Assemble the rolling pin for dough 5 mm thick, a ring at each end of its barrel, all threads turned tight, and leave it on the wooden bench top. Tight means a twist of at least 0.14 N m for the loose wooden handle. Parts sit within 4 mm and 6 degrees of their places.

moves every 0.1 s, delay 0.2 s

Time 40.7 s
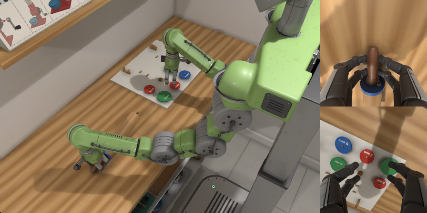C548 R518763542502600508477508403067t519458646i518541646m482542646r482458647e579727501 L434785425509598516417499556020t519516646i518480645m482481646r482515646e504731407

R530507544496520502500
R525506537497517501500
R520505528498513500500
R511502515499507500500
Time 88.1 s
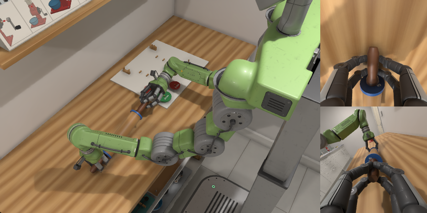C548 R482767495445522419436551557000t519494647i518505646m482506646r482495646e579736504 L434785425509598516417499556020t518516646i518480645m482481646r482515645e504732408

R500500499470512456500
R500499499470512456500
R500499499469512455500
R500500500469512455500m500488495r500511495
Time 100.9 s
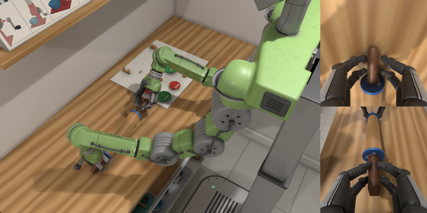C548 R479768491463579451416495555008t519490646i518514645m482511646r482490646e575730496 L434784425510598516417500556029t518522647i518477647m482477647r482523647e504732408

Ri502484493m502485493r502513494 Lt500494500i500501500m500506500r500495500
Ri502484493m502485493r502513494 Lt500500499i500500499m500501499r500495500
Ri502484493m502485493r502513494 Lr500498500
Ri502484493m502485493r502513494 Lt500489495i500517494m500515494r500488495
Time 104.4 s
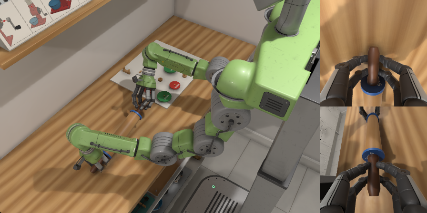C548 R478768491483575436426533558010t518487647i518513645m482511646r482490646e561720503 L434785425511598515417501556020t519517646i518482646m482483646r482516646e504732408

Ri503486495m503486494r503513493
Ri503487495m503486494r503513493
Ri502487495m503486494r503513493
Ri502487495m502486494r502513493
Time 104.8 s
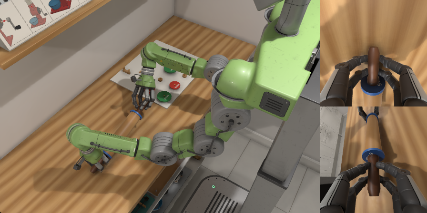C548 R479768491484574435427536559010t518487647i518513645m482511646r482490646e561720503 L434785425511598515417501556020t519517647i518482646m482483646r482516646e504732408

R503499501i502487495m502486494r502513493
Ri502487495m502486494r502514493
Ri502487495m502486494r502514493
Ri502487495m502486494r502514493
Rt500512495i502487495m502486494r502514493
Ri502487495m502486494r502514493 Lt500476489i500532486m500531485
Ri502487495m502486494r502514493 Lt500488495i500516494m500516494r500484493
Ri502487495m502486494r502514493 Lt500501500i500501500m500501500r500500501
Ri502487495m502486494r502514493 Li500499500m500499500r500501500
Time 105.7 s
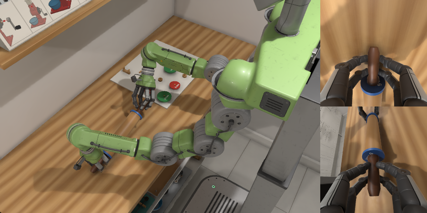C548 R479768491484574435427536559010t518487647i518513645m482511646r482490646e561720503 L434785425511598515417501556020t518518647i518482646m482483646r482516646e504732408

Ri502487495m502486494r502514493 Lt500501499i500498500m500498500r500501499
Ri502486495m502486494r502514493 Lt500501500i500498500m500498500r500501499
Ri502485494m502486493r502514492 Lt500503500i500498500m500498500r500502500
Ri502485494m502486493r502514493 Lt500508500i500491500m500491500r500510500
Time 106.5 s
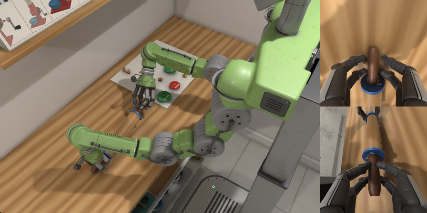C548 R479768491484574435428536559010t519489646i518514645m482511646r482491646e561720503 L434784425510598516417500556042t518529647i518471647m482472647r482528647e505732407

Ri502485494m502486493r502513493
Ri502485494m502486493r502513493
Ri502485494m502486493r502513493
Ri502485494m502486493r502513493
Ri502485494m502486493r502513493
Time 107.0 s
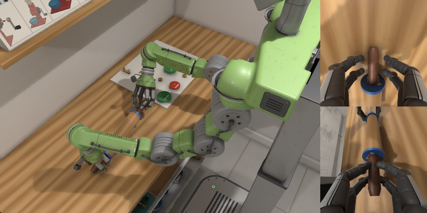C548 R479768491484574435428536559010t519489646i518514645m482511646r482491646e561720503 L434784425510598516417500556045t518531647i518469647m482470647r482530647e505732407

Ri502485494m502486493r502513493
Ri502485494m502486493r502513493 L502498500m500499500
R502500500501499501500i502485494m502486493r502513493 L502494500t500506500i500494500m500494500r500506500
R503503501501498503500i502485494m502486493r502513493 L501489500t500511500i500489500m500488500r500512500
R504506501501498504500i502485494m502486493r502513493 L501482501t500516500i500484500m500484500r500516500
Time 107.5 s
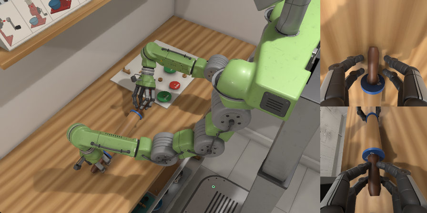C548 R479768491484574435427535559009t519489646i518514645m482510646r482491646e561720503 L434783425510598515417500556047t518532647i518469647m482469647r482531647e505732407

R504508501501499506500i502485494m502486493r502514493 L500475501t500518500i500482500m500481500r500518500
R503508501501499507500i502485494m502486493r502514493 L499471502t500518500i500481500m500481500r500519500
R503508501501498507500i502485494m502486493r502514493 L497468504t500516500i500481500m500481500r500519500
R502508501502498508500i502485494m502486493r502514493 L495467504t500516500i500481500m500481500r500519500
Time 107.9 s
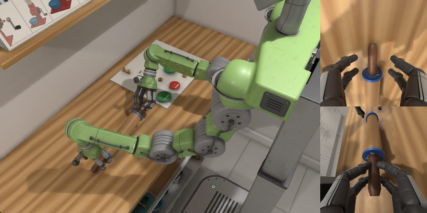C548 R480771491478573435424528558009t519489646i518514645m482510646r482491646e565724502 L434774425510598516417500556087t519552647i518449647m482449647r482551647e503728408

R502509501502499508500i502485494m502486493r502514493 L494468504t500514500i500483499m500483499r500517499
R503509501501499507500i502485494m502486493r502513493 L495471504
R503509500501499507500i502485494m502486493r502513493 L497476504t500506500
R502509500502499508500i502485494m502486493r502514493 L499484502t500505499m500499500r500501500
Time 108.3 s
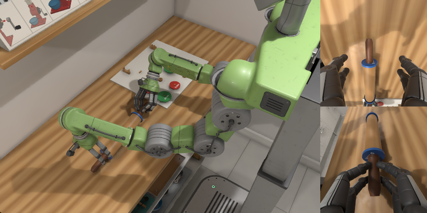C548 R480775492470570435420518557009t519489646i518514645m482510646r482491646e569729501 L431760427510598515417500556126t519571647i518427646m482427646r482573646e499719409

R502509501502499508500i502485494m502486493r502513493 Lt500502499
R502509500502500507500i502485494m502486493r502513493
R502509500502500507500i502485494m502486493r502513493 L501499500
R502508500501499507500i502485494m502486493r502513493
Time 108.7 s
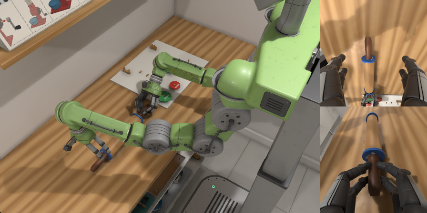C548 R480780492462567436418508556009t519489646i518514645m482510646r482491646e574733500 L430757428510598515417500556126t519574646i518426646m482426646r482574646e498716409

R502507500501499505500i502485494m502486493r502513493
R502504500501500503500i502485494m502486493r502513493
Ri502485494m502486493r502514493
Ri502485495m502486494r502513494
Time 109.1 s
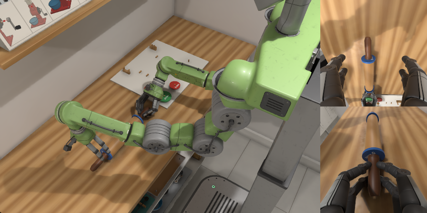C548 R480782492457563436417500556009t519489646i518514645m482510646r482491646e577736499 L430757428510598515417500556126t519574646i518426646m482426646r482574646e498716409

Ri502485495m502486494r502513494
Ri502485495m502486494r502513494
Ri502485494m502486493r502513493
Ri502485494m502486493r502513493
Ri502485494m502486493r502513493 L501500500
Ri502485494m502486493r502513494
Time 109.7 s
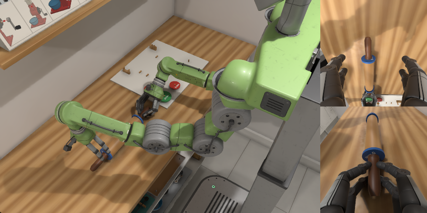C548 R480782492457563436417500556009t519489646i518514645m482510646r482491646e577736499 L430757428510598516417500556126t519574646i518426646m482426646r482574646e498716409

Ri502485494m502486493r502513494
Ri502485494m502486493r502513494
Ri502485494m502486493r502513493
Rt499508497i501490496m501490496r501509496
Rt500502499i500497499m500497499r500503499
Rt500499500i500501500m500501500r500499500
Rt500498500i500501500m500501500r500499500
Rt500498500i500502500m500502499r500498499
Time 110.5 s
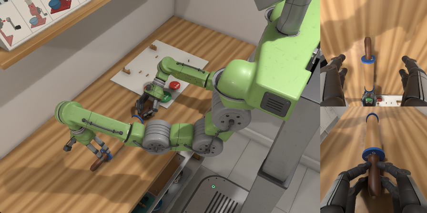C548 R480782492457564436417500556011t519488646i518515645m482511647r482490646e577736499 L430757428510598516417500556126t519574646i518426646m482426646r482574646e498716409

Rt500497500i500503500m500502499r500498499
Rt499493500i500507500m500508499r500492500
Rt499486500i500515501m500515500r500486501
Rt499485500i500516501m500515500r500485501
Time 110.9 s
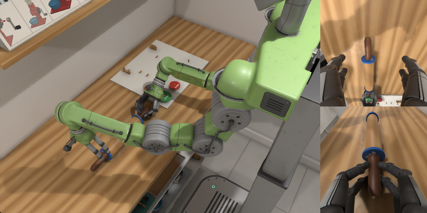C548 R480783492457564436417500556019t519484646i518518645m482515646r482487645e577736499 L430757428510598516417500556126t519574646i518426646m482426646r482574646e498716409

Rt500491500i500510501
Ri500502500r500494500
R501499500i500498500
Ri500497500
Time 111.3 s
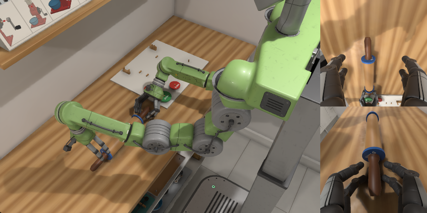C548 R480783492457564437417500556045t519470646i518532646m482529646r482472646e577736499 L430757428510598516417500556126t519574646i518426646m482426646r482574646e498716409

hold
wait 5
R502497501
R503494503
R506488507
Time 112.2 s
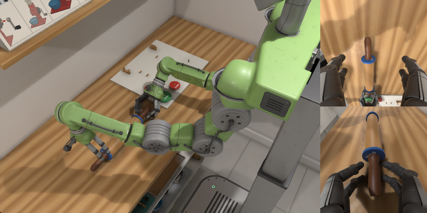C548 R480782492457564437417500556042t519470646i518529646m482529646r482471646e577735499 L430757428510598516417500556126t519574646i518426646m482426646r482574646e498716409

R508482511t500496500i500504500m500504500r500495500
R511474514t500491500i500510500m500509500r500490500
R514467517t500486500i500515500m500514500r500485500
R514462519t500483500i500518500m500518500r500482500
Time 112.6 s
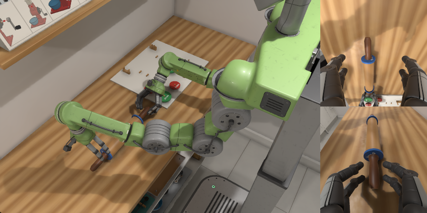C548 R483775497457564437417500556049t519467646i518532646m482532646r482468646e579734500 L430757428510598516417500556126t519574646i518426646m482426646r482574646e498716409

R514462519t500482500i500519500m500519500r500481500
R512467517t500481500i500519500m500519500r500481500
R510474513t500482500i500519500m500519500r500481500
R506486507t500483500i500519500m500519500r500482500
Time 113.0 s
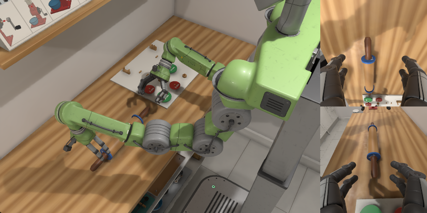C548 R489759505457564437417500556092t519445647i518554647m482554647r482446647e580729502 L430757428510598516417500556126t519574646i518426646m482426646r482574646e498716409

R502495501t500489501i500515500m500515500r500486500
Rm500508500
R501499500t500495500r500497500
Rt500497499
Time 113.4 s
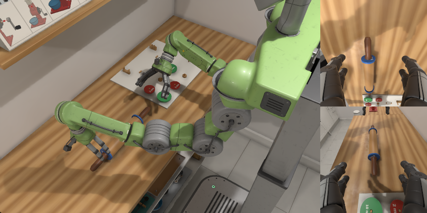C548 R490756506457564437417500556126t519428647i518574647m482574646r482427647e580727503 L430757428510598515417500556126t519574646i518426646m482426646r482574646e498716409

Rt500499499
hold
hold
hold
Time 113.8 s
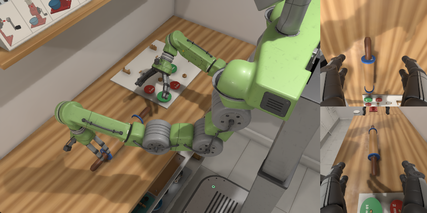C548 R490756506457564437417500556126t519426647i518575647m482574647r482426647e580727503 L430757428510598516417500556126t519574646i518426646m482426646r482574646e498716409

hold
hold
hold
hold
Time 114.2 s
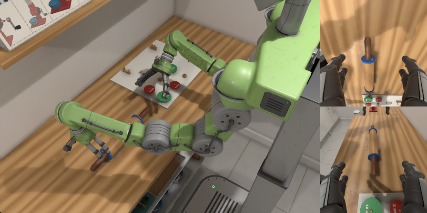C548 R490756506457564437417500556126t519426647i518575647m482574647r482426647e580727503 L430757428510598516417500556126t519574646i518426646m482426646r482574646e498716409

hold
hold
hold
hold
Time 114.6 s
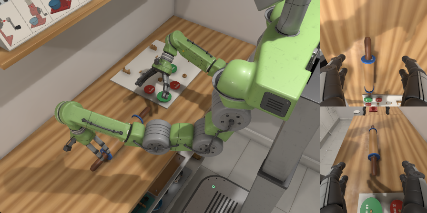C548 R490756506457564437417500556126t519426647i518575647m482574647r482426647e580727503 L430757428510598516417500556126t519574646i518426646m482426646r482574646e498716409

done
